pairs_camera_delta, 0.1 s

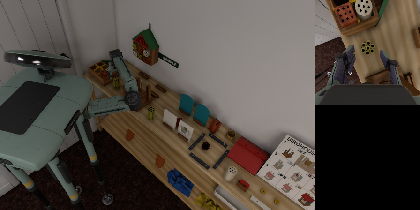R -314 -227 1610, -16 39 91, 90 -31 30, 66. Base. Camera 1187, 6 -68 -73

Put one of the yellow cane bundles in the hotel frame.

position x=+3 y=+6 z=+8 rotation rx=-0.4 ry=+1.1 rz=+4.4 | base forward=+0 left=+0 turn_left=+0.0
